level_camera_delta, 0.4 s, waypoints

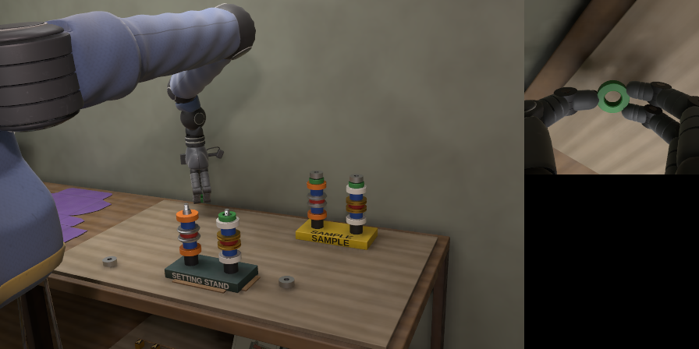R -220 560 1622, 0 100 0, 23 0 -97, 29, tips 0 -27 158, 15 26 160, -15 24 160. Base. Camera 612, -1 29 96, 100 5 0

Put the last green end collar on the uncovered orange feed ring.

R505443414499500500485t500509497i500489496m500493496 B500500500
